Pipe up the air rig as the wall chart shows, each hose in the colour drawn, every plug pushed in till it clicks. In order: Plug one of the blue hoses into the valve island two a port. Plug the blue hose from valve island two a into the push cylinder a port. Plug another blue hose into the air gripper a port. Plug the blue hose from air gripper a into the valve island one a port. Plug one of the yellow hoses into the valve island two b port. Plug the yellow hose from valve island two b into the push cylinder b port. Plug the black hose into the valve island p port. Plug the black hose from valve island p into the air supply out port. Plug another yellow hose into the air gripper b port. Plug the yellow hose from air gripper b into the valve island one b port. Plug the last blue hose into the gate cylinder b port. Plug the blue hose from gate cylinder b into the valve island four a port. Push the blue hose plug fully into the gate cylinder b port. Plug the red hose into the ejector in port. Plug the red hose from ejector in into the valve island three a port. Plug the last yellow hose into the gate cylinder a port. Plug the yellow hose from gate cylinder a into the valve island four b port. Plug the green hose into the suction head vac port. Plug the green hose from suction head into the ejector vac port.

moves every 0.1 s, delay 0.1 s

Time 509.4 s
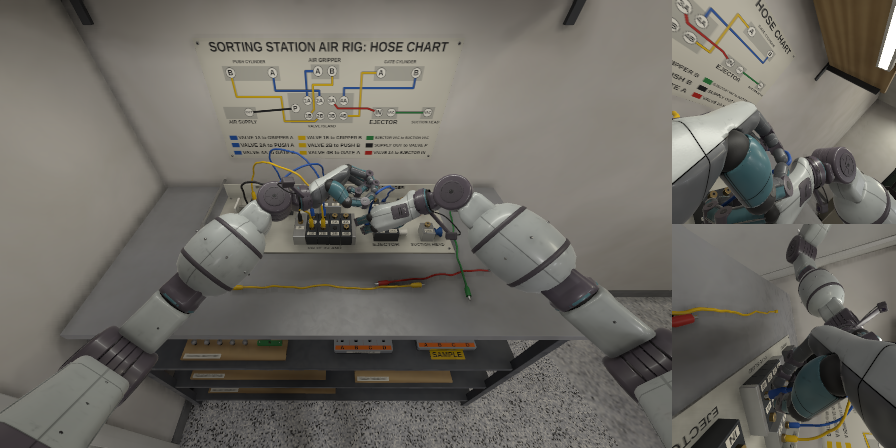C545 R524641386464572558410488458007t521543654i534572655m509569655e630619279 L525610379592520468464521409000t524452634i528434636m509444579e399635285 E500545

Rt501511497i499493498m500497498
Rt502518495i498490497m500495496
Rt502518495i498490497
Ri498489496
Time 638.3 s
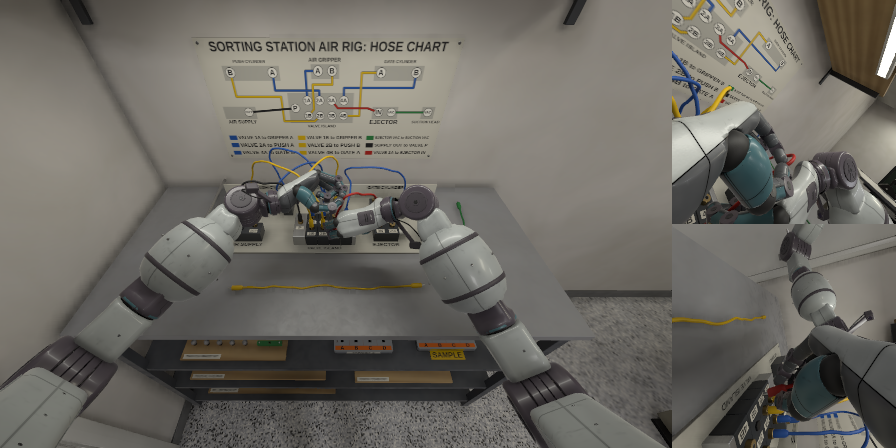C545 R501642382456570557412480457000t521548652i534574655m509562652e597646274 L505613378592520467463521409000t524453634i528435636m509444579e385630279 E500545

Rt504518493i498486495
hold
Ri497486495
hold
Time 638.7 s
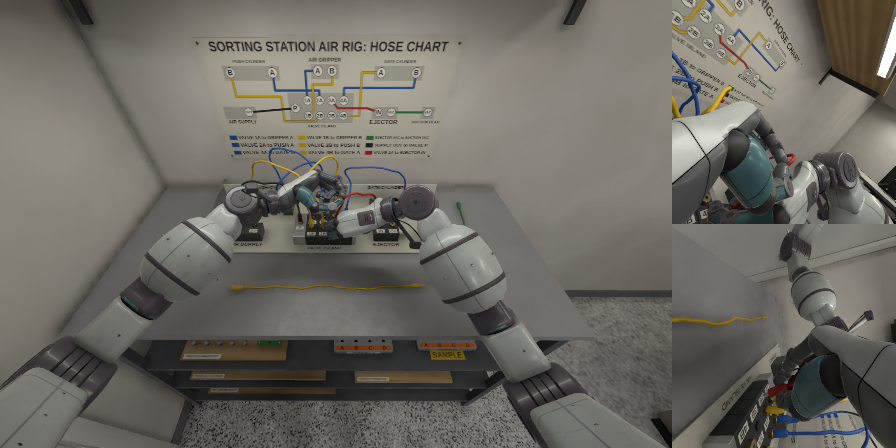C545 R501642382456570557412480457000t520549652i535574655m508560652e597646274 L505613378592520467463521409000t524453634i528435636m509444579e385630279 E500545

hold
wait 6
Rt505519493i497486495
hold
hold
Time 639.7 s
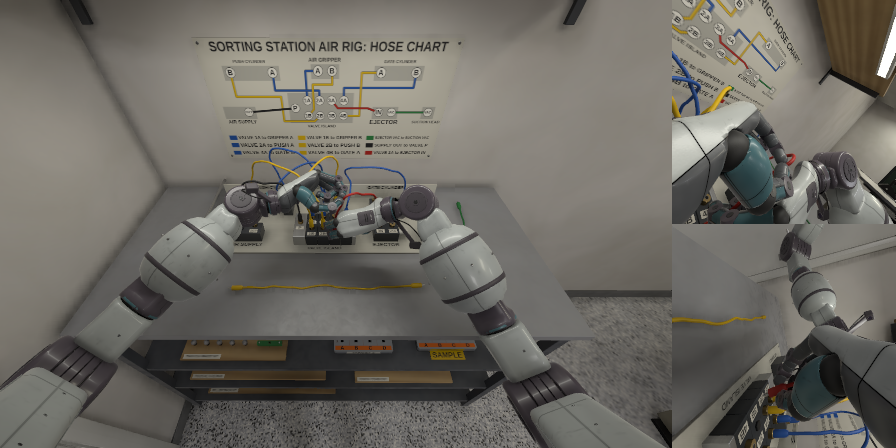C545 R501642382456570557412480457000t520549652i534574655m508560652e597646274 L505613378592520467463521409000t524453634i528435636m509444579e385630279 E500545

hold
hold
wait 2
Rt506518493i497485495
hold
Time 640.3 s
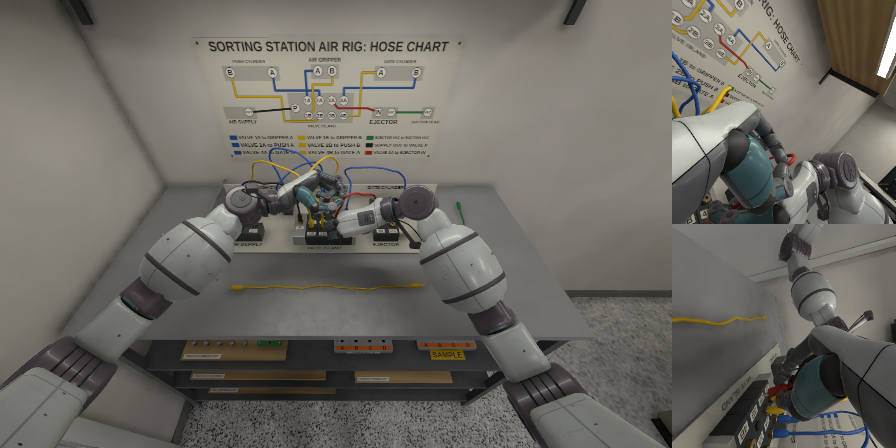C545 R501642382456570557412480457000t520549652i534574655m508560652e597646274 L505613378592520467463521409000t524453634i528435636m509444579e385630279 E500545

hold
hold
hold
hold
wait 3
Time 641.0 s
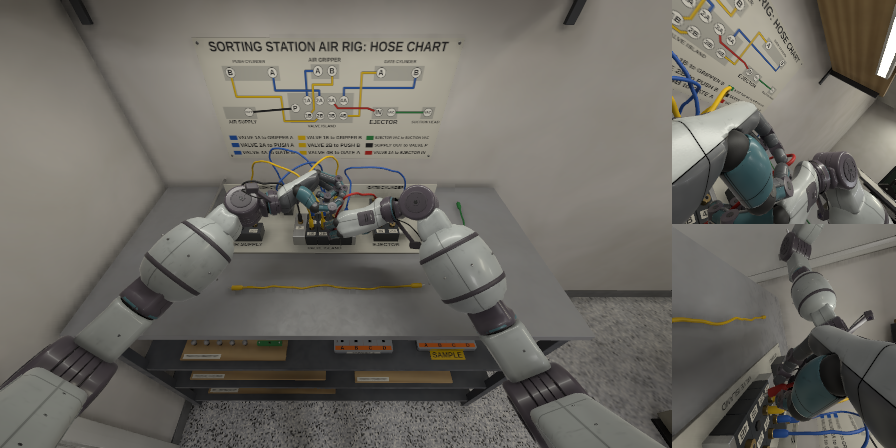C545 R501642382456570557412480457000t521549652i534574655m508560652e597646274 L505613378592520467463521409000t524453634i528435636m509444579e385630279 E500545

hold
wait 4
Rt507519494i497484494
hold
hold
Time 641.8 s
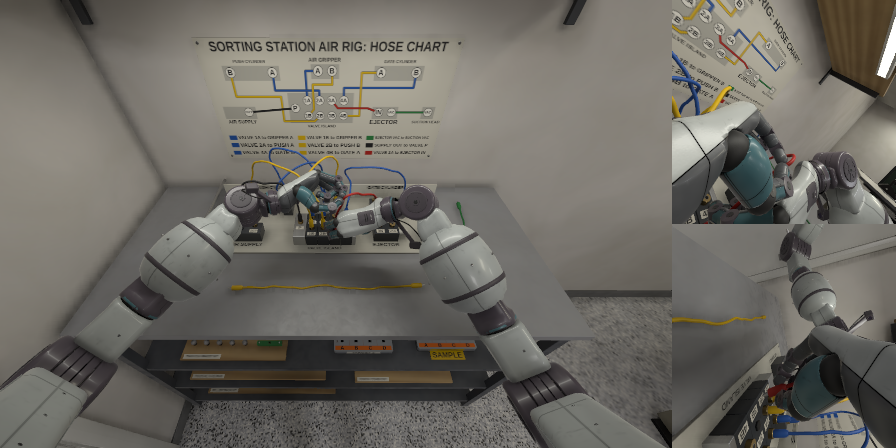C545 R501642382456570557412480457000t521549652i534574655m508560652e597646274 L505613378592520467463521409000t524453634i528435636m509444579e385630279 E500545

hold
Rt506520493i496483494m500494497
hold
Rt503522491i497486495m499494497
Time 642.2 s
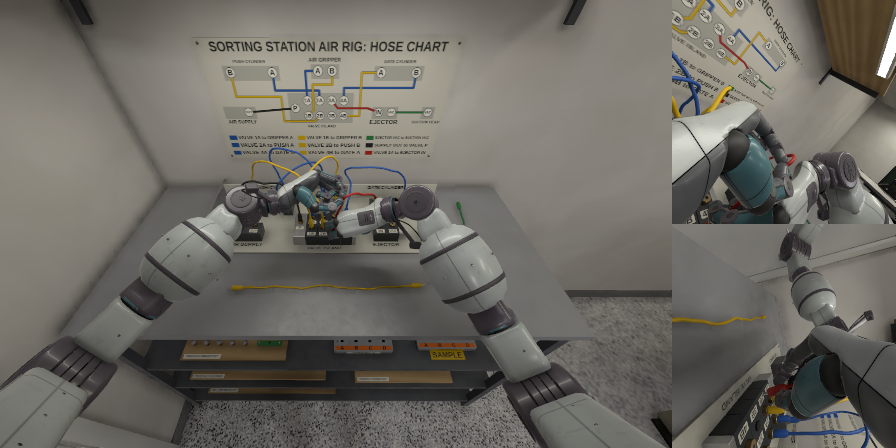C545 R501642382456570557412480457000t521549653i534574655m509559652e597646274 L505613378592520467463521409000t524453634i528435636m509444579e385630279 E500545

hold
hold
L499500500
Lt502483490i503514490m500500502
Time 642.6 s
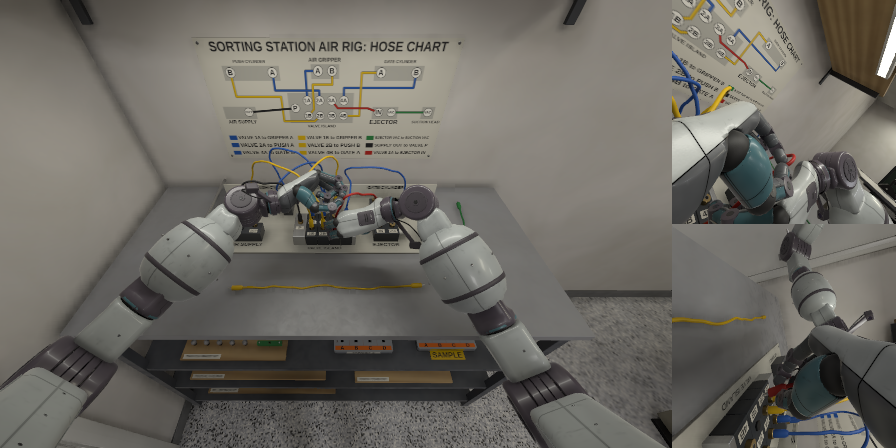C545 R501642382456570557412480457000t520549652i534574655m508559652e597646274 L505613378592520467463521409000t524453634i528435636m509444579e385630279 E500545

Lt500504501i499493501m500501507
L499500501t499522505i496473505m500503510
Lt498525505i495469505m500501510
L497499500t499522504i496475504m500500508
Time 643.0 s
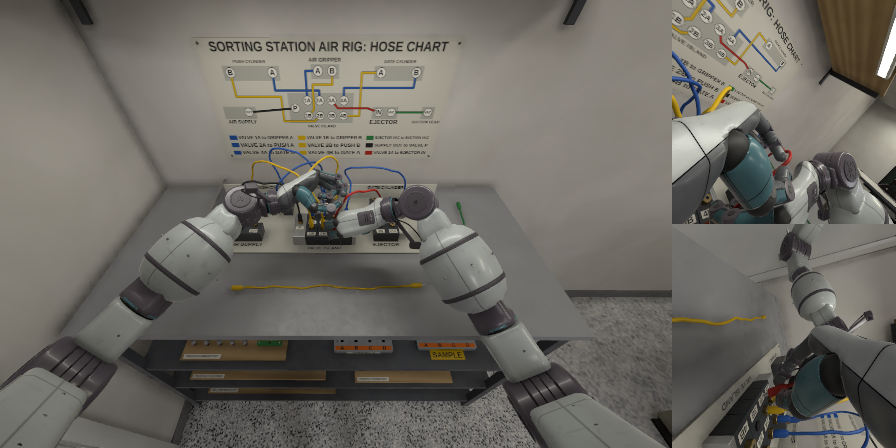C545 R501642382456570557412480457000t520549652i534574655m508559652e597646274 L505613379592520467463521409010t524463637i525419639m509447587e385630279 E500545

L491499500t499511502i499491501
L482498500t500505501
L473497500t499502500
R499499500500501500500 L465496500
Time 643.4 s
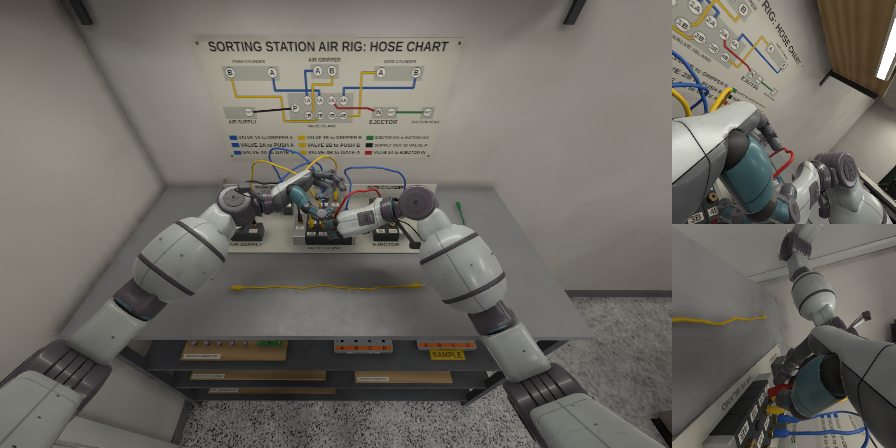C545 R501642382456569557412480457000t520549652i534574655m508559652e597646274 L500613379592520467463521409035t522480640i523404641m509446593e383630277 E500545

R499498502498505500500 L459499497500500501500t501500500
R499497503496510501500 L459503493500499503500t501500500e474489482
R499496504494514501500 L470504492501497509500
R499495504494516501500 L483503491502495515500
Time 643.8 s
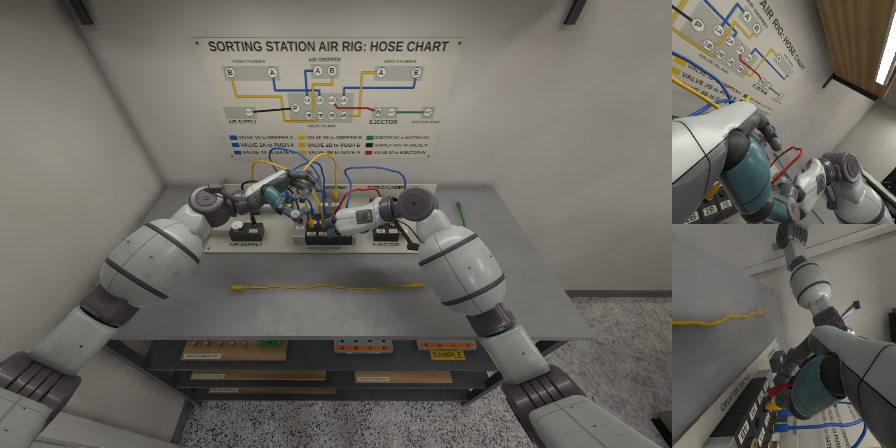C545 R501642383461572558408477467000t520549652i534574655m508559652e596646273 L484613377592523469464520409035t523480640i523404642m509446593e375627271 E500545

R499494505494517502500 L491503491502494518500
R499495505493518502500e485509493 L493505491502494518500
R498495505493518502500e482510494 L494507490502494519500
R498495506494519501500e481509496 L494506489502494519500
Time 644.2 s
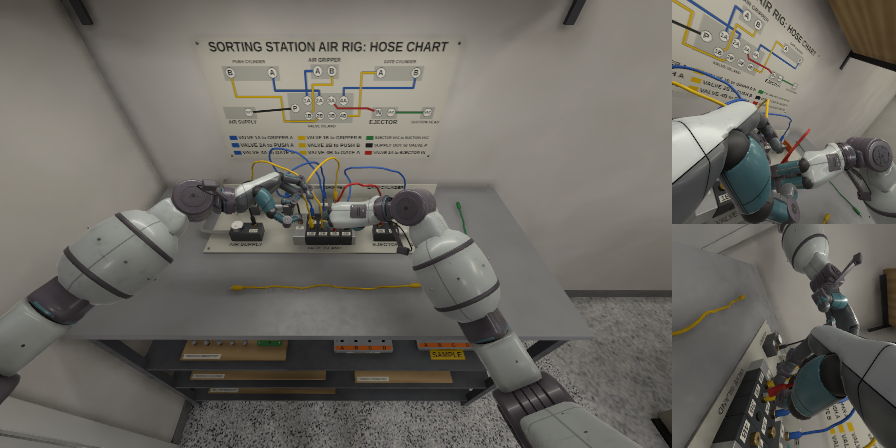C545 R501640385474577558404473492000t520549652i534574655m508559652e592649271 L480616374586546477468514406035t523480640i523404642m509446593e361614269 E500545

R498495506494519501500e479509497 L494507489502494519500
R499495506493518501500e476508498 L495508488502494518500
R499495506493518502500 L496508488503494518500
R499496507493518502500 L497508489503494519500
